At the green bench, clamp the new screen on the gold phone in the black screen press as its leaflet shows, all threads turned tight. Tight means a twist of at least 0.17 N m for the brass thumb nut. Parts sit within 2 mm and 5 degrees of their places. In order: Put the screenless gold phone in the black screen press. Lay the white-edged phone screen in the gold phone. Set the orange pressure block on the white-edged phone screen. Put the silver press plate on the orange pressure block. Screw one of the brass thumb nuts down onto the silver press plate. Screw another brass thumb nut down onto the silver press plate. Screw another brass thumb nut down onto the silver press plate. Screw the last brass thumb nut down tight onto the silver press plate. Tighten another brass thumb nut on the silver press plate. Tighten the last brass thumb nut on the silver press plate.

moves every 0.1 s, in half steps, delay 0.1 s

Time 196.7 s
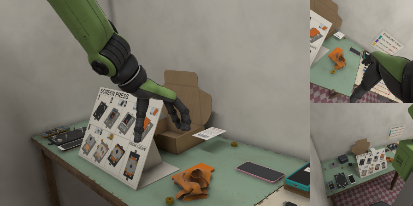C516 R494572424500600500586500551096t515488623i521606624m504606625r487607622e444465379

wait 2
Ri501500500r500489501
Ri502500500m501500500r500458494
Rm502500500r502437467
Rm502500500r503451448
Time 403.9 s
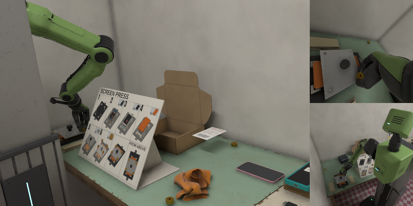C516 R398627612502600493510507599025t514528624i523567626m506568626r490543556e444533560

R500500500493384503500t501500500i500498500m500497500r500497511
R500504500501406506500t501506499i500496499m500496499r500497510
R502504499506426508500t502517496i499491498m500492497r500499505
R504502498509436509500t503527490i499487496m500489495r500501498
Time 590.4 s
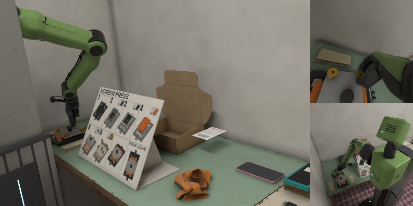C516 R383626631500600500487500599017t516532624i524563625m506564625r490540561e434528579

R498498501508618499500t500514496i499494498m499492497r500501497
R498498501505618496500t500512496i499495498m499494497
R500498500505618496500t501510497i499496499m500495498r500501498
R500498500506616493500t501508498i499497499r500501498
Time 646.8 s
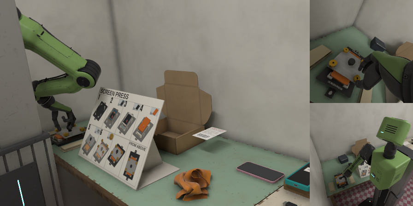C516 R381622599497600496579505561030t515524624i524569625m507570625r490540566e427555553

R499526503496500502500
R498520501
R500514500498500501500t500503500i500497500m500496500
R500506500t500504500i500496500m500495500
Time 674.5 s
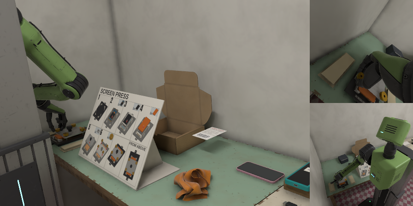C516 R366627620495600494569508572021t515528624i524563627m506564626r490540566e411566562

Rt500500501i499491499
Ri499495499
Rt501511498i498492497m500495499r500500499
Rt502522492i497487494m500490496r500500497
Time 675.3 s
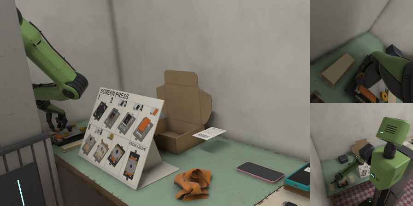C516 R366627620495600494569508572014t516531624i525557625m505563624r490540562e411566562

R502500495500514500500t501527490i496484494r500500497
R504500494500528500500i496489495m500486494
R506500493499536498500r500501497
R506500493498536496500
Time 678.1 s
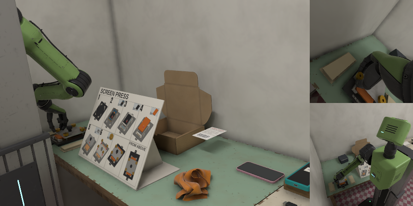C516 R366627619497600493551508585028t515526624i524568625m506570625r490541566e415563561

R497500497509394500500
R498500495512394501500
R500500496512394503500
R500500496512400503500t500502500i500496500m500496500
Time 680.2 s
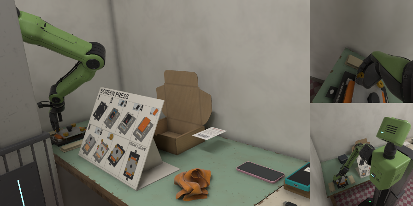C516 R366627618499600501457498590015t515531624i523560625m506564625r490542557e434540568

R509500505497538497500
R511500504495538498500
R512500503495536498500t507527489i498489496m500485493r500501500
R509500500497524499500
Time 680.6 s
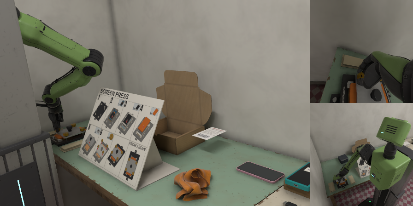C516 R366627619500600499481501598016t512531623i524560625m506563625r490542556e431546565

Ri498486495m500487494
hold
hold
R502500499t503514496i498493498m499493498
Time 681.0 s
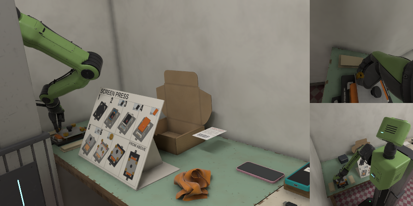C516 R366627619499600498491502600016t513531623i525560625m507562625r490543556e430548564

R500500500t499500500i499500500m499500500
Rt500499500i499502500m500501500
Rt500498500i500503500m500503500
Rt501497500i500504500m500504500
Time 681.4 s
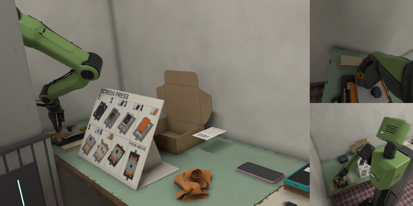C516 R366627619500600498492502600020t512528624i525562625m506564625r490543556e429549563

R499500498i500503500
Ri500503500
Rt501499500i500503500r500499503
Ri499502500r500497506
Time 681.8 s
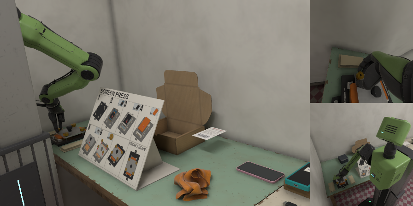C516 R366627619500600498492502600026t513526624i525566625m506567625r490543556e429549563

Rt502500500r500497507
Rr500499505
Rr500500504
hold
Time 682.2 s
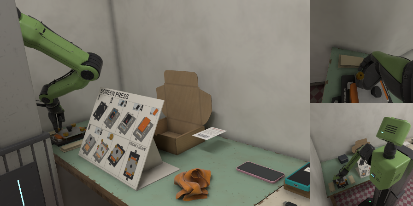C516 R366627619500600498492502600027t515526624i524568625m506568625r490540564e429549563

R500500500502486499500i500501500m500501500r500500502
R499500498504458500500
R501500497507436501500
R500500496508428503500
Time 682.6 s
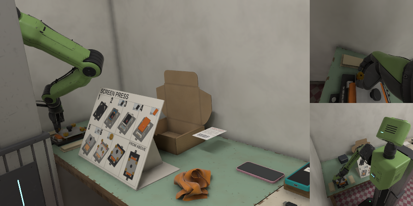C516 R366627619500600500467500594028t515526624i524569625m506568626r490540566e432543566

R500500496508444503500t500504501i500495500m500495500
R499500498503470503500
Rt500504500i500495500m500494500
R500502500500500500500t500506500i500495500m500499500
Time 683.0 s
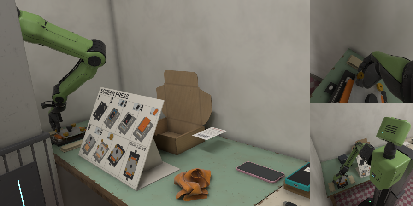C516 R366627618498600503443496582022t515528625i524564625m506565626r490540566e435537570

Rt500506499i500495500m500500499
Rt500501500
Rt501511496i498495498m500491497r500500499
Rt502522492i497490496m499486495r500500497
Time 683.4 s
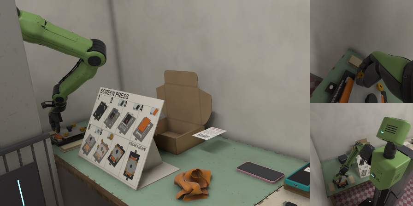C516 R366627618498600503443496582019t515530625i525561626m506566626r490540566e435537570

Rt503530488i497486494m499483493
Rt503526490i498488495m499485494r500500497
Rt503528488i498487495m500484493r500500497
Rr500500497
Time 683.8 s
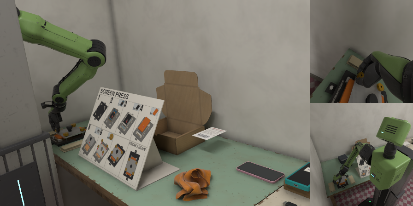C516 R366627618498600503444496582015t515532624i524560625m506564625r490540562e435537570

R502500504500508500500r500500497
R502500504497522499500r500501497
R502500504495532498500
R504500505495538498500
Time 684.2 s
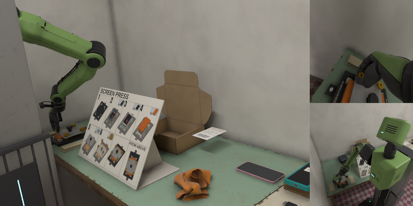C516 R366627618499600502452497587015t515532624i524560625m507564625r490541558e434538569

R504500505495538498500r500501498
R506500504497538497500
R509500505495538498500
R511500504495538498500t507529488i498490496r500501499
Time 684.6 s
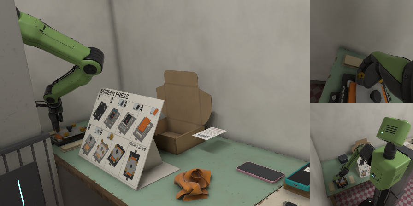C516 R365627619499600499478501598015t511531624i524558624m507564625r490542556e431545565

R512500503497530497500
hold
R507500501499506498500
Rt508529488i496487495m499486494
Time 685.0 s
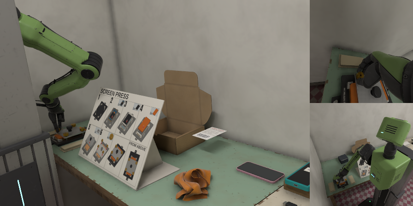C516 R366627619500600498491502600015t512531624i525560625m507562625r490543555e430548564

R504500500500502500500
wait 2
R503500501t504516496i498493498m499493498
R500500500t499500500i500499500m500499500
Rt500499500i500502500m500501500
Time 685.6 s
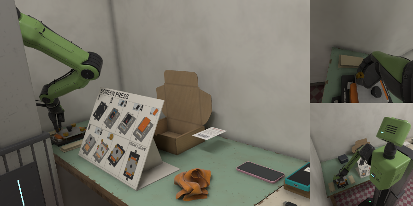C516 R366627619500600498491502600016t512531624i525560625m507563625r490543555e430548564

Rt501498500i500503500m500503500
Rt501497500i500504500m500504500
Rt501496500i500505500m500505500r500499502
Rt502497500i499504500m500502500r500498506
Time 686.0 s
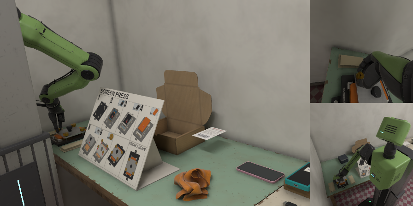C516 R366627619500600498492502600023t512528624i525564625m507566626r490543555e429549563

Rt502499500r500498508
R499500498500496500500i499501500r500498506
R497500499502478499500r500499504
R497500497504462500500t501505500i499496500m500495500r500500503
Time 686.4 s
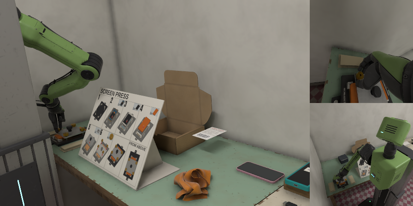C516 R366627619500600498491502600028t514525624i524568625m507568626r490541563e429548563

R497500499503468501500t501506500i500495500m500494500
Ri500495500m500494500
R500500500500498500500t500502500i500495500m500500499
R499500498t500500499i500495500
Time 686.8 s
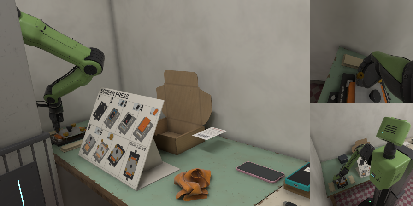C516 R366627619500600500472500596020t515529625i524563625m507564626r490540566e432544565

Rt500502499i500499500m500497499
Rt501514496i499495498m499490497r500500498
Rt502523493i498490496m499486495r500500497
Rt503523492i498489496r500500497
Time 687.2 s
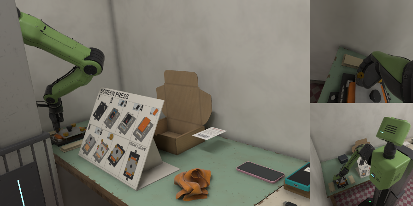C516 R366627619500600500472500596017t515530624i524561625m506563625r490541565e432544565

Rr500500497
R500498500500502500500t502523492r500500497
R500498500498514501500m500487495r500500497
R501500502497528499500t503524492i498489496r500500497
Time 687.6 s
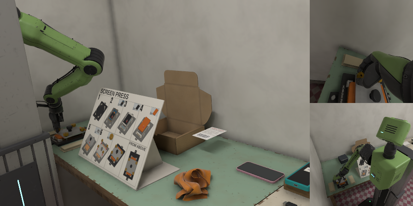C516 R366627619500600500473500596016t515531624i524561625m506563625r490541561e432544565

R503500501496536500500t503525491r500501497
R504500500496536500500t504527490i497489496m499486494r500501497
R504500500496536500500t504527489i497488495m498485493
R506500499496536500500t505530488i497486495m498484493r500501498
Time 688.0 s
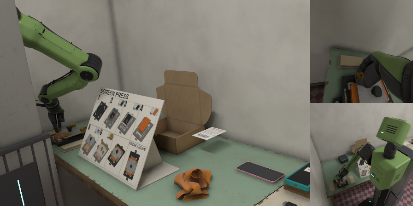C516 R366627619499600497497503600016t514531624i524561625m507563626r490542557e429549563

R506500499496536500500t505531487m499484493
R508500499497534499500i497485494r499501499
R508500499497522499500
hold
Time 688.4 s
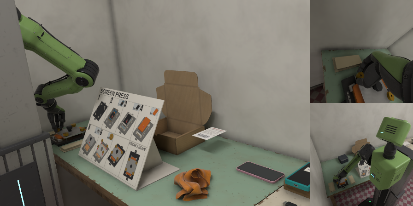C516 R366627619498600495521505598016t514531624i524561625m506562625r490543556e425555561

hold
R504500498499502498500t504525491i498489496m500489495
R499500498t501509498i499496499m500496499
Rt500499500i500501500m500501500
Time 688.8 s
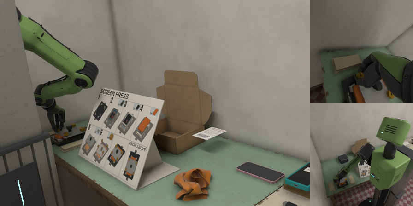C516 R366627619498600495523506597017t513530624i524560625m507562625r489543555e424556561

Rt500498500i500502500m499502500
Rt500497500i500503500m500503500
Rt500496500i500504500m500504500
Rt501497500i500505500m500504500r500498505
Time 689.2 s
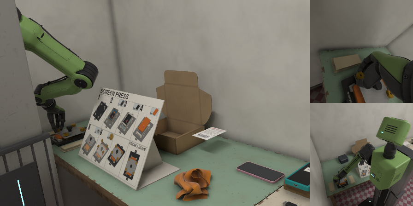C516 R366627619498600495523506597023t513527625i524564625m506565625r489543555e423556561

R500500500m500504500r501499505
Rt501500500i500501500r500500506
Rt501501500m500502500r500499506
R498500501
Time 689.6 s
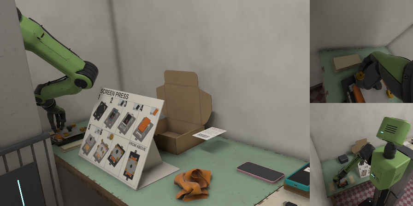C516 R366627619498600495523506597029t514525625i524568625m506569625r490542562e423556561

hold
Rr500500501
Rm500499500
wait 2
R497500499503478501500i500501500
R497500499504458500500t500505500i500496500m500496500
